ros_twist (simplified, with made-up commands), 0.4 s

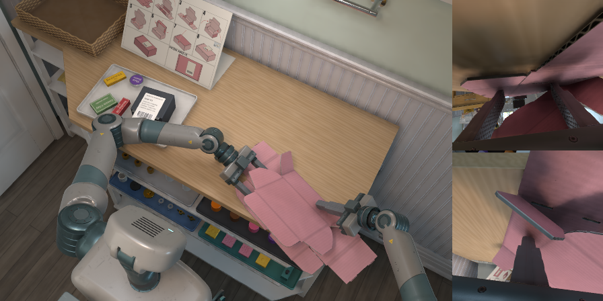R 582 -237 900, 13 75 -65, -99 14 -3, 0. L 537 -78 878, -4 -91 -42, 100 -5 0, 83. Base. Camera -110 -291 2224, 45 27 -85, 54 -84 2

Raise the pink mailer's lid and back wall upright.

right_twist: {linear: {x: 0.000, y: 0.000, z: 0.000}, angular: {x: 0.00, y: 0.00, z: 0.00}}
right_gripper: {position: 0.000}
left_twist: {linear: {x: 0.000, y: 0.000, z: 0.000}, angular: {x: 0.00, y: 0.00, z: 0.00}}
left_gripper: {position: 0.083}
cmd_vel: {linear: {x: 0.000, y: 0.000}, angular: {z: 0.000}}
